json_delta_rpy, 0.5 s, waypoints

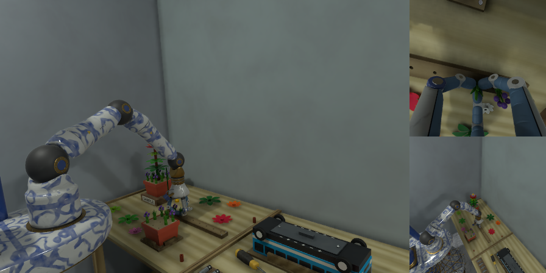R 585 73 21, 1 0 -100, 26 96 0, 7, tips 0 -13 132, 9 5 132, -10 6 132. Base. Camera -190 -902 599, 69 70 -18, 70 -71 -6

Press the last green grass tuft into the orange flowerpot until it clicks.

{"arm": {"position": {"x": -6.1, "y": -3.4, "z": 52.4}, "grip": 0.00, "thumb": {"thumb_x": 0.0, "thumb_y": 3.7, "thumb_z": -2.4}, "index": {"index_x": -5.9, "index_y": -2.9, "index_z": -3.7}, "middle": {"middle_x": 6.2, "middle_y": -3.5, "middle_z": -4.2}}, "base": {"forward": 0.1, "left": 0.1, "turn_left": 0.0}}
